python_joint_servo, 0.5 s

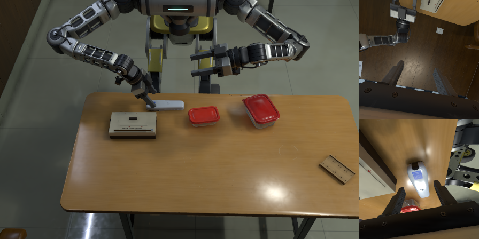R joints 62 56 -80 127 81 -63 -25, 325 -95 579, -2 47 -88, -100 -4 0, 66. L joints 58 53 -42 112 128 -55 -43, 419 71 851, 6 -97 -23, 100 6 -1, 68. Torso joints 107. Base. Camera 1401 80 1755, -63 -4 -77, -5 100 -1
right.servo_j([1.084, 0.976, -1.401, 2.220, 1.413, -1.091, -0.440])
right.gripper.move(0.066)
left.servo_j([1.016, 0.929, -0.727, 1.948, 2.234, -0.952, -0.751])
left.gripper.move(0.068)
torso.move(0.107)
base.move(0.000, 0.000, 0.000)

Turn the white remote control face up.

right.servo_j([1.084, 0.976, -1.401, 2.219, 1.414, -1.091, -0.440])
left.servo_j([1.001, 0.874, -0.704, 1.898, 2.288, -0.996, -0.823])
